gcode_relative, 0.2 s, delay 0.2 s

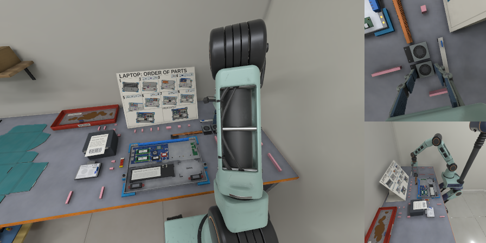R 519 -149 825, 0 0 -100, 100 0 0, 57. Base. Camera 1 123 1384, 71 -10 -69, -14 -99 0

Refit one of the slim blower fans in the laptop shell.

G91 G1 X0.0 Y0.0 Z0.0 A0.0 B0.0 C0.0 S37.2
